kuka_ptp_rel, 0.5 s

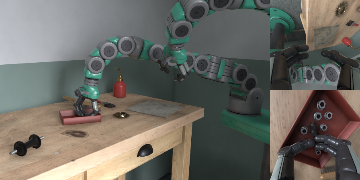R joints 4 26 0 0 -5 31 48, 881 -301 10, 16 -10 -98, 59 -79 18, 0, tips 0 -10 129, 12 7 130, -12 6 130. L joints -21 12 6 14 25 32 132, 577 -95 209, -26 -52 -81, 50 -79 35, 29, tips 0 24 129, 12 -22 131, -12 -23 131. Camera 1131 804 357, -39 -90 -20, -92 40 2

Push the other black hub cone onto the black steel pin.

R: GRIP(7.0)
R: SET_thumb({thumb_x 0.0, thumb_y -5.3, thumb_z 1.2})
R: SET_index({index_x 0.0, index_y 6.3, index_z 1.2})
R: SET_middle({middle_x 0.0, middle_y 8.3, middle_z 1.4})
L: GRIP(29.5)
